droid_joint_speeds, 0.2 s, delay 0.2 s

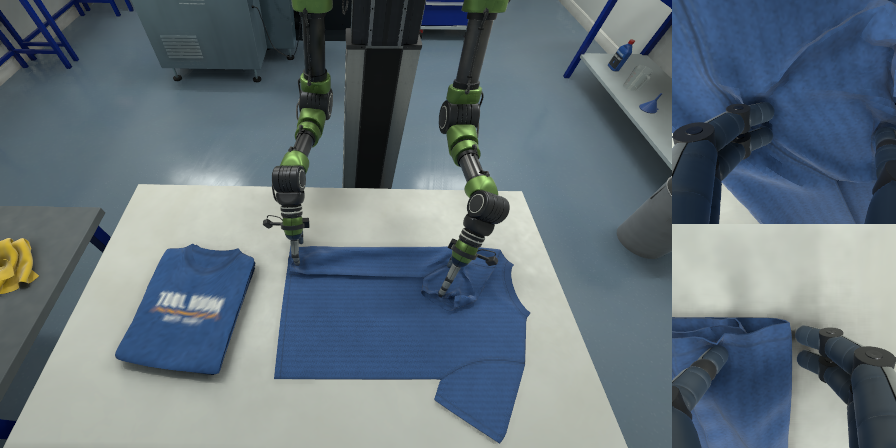R joints 10 -5 101 11 -56 164, 499 -277 819, 1 0 -100, -100 -6 -1, 58, tips 0 -57 145, 12 18 147, -12 18 147. L joints 1 9 85 23 -60 142, 582 190 820, 0 0 -100, 85 -52 0, 85, tips 0 86 140, 12 -16 146, -12 -16 146. Torso joints 681. Base. Camera 1029 -154 1677, -58 0 -81, 0 100 0

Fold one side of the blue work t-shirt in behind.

[0.00, 0.00, 0.00, 0.00, 0.00, 0.00, 0.55, 0.000, 0.000, 0.000, 0.000, 0.000, 0.000, 0.000, 0.000, 0.000, 0.00, 0.00, 0.00, 0.00, 0.00, 0.00, 0.31, 0.000, 0.000, 0.000, 0.000, 0.000, 0.000, 0.000, 0.000, 0.000, 0.000, 0.000, 0.000, 0.00]
